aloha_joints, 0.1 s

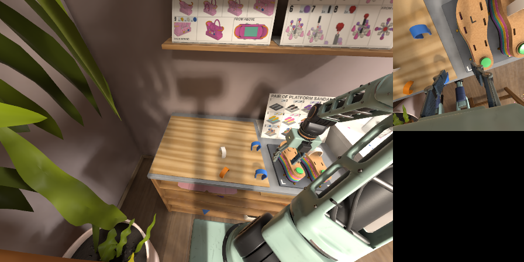R joints 52 27 24 112 -16 43 -14, 408 -245 146, 1 0 -100, -11 -99 0, 74. Torso joints 377. Base. Camera 0 144 714, 69 8 -72, 12 -99 0
[0.914, 0.477, 0.412, 1.955, -0.272, 0.754, -0.237, 0.53, 0.377, 0.000, 0.000, 0.000]

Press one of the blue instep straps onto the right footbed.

[0.873, 0.410, 0.418, 2.097, -0.249, 0.678, -0.163, 0.53, 0.377, 0.000, 0.000, 0.000]
